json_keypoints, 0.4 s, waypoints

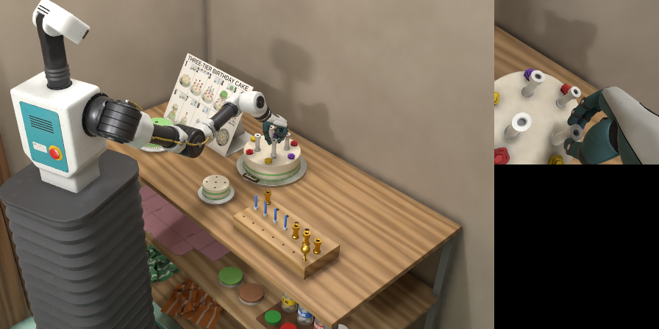R 669 -341 159, -2 -1 -100, 86 -50 -1, 18, tips 15 30 124, 24 62 125, 6 64 125, -10 41 61, -22 40 55. Base. Camera -1161 -1203 1443, 73 39 -57, 47 -88 0
{"arm": {"points": [670.9, -339.6, 279.4, 652.3, -331.1, 159.6, 685.3, -350.2, 159.2], "thumb": [15.0, 29.7, 124.2], "index": [24.0, 61.7, 124.6], "middle": [6.1, 64.1, 124.8], "ring": [-9.6, 40.8, 61.4], "little": [-21.6, 40.3, 55.1]}, "base": [0.0, 0.0, 0.000]}

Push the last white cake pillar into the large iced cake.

{"arm": {"points": [669.3, -339.2, 267.1, 658.1, -333.8, 147.1, 679.1, -346.0, 147.0], "thumb": [15.0, 33.5, 123.5], "index": [24.1, 61.0, 125.0], "middle": [6.1, 61.9, 124.2], "ring": [-9.6, 40.9, 61.3], "little": [-21.4, 40.3, 55.0]}, "base": [-0.1, 0.4, 0.000]}
